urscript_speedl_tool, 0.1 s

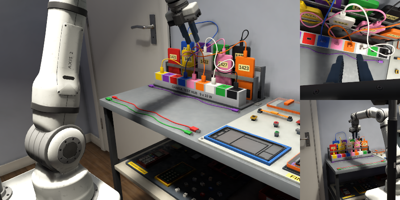R 143 147 1030, 35 92 15, 80 -21 -57, 24. Base. Camera 1152, -2 34 94, 100 7 0

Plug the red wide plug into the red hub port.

speedl(in_tool([-0.113, 0.011, 0.050, -0.10, -0.44, -0.56]), a=5)
rq_move(199)
set_base([0.000, 0.000, 0.00])
